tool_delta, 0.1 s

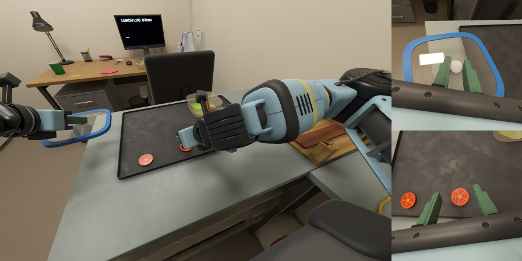R -24 293 311, -38 68 62, 86 0 52, 58. L -368 243 328, 2 59 81, 100 0 -2, 22. Base. Head -22 41. Camera 374, 0 66 75, 100 0 0

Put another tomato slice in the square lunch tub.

R497500507500500500500 L500500500500500500492 B500500500
